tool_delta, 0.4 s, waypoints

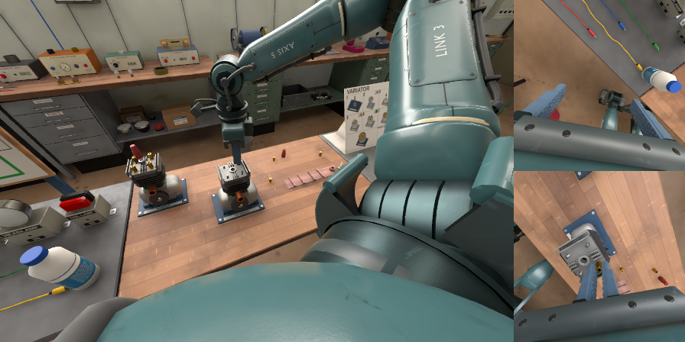R -55 317 371, 0 100 0, -8 0 100, 10. L -532 238 -57, 1 100 0, 61 0 79, 110. Base. Head -40 45. Camera 497, 0 71 71, 100 0 0

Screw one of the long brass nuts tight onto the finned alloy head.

R500500501500499461515 L500500500
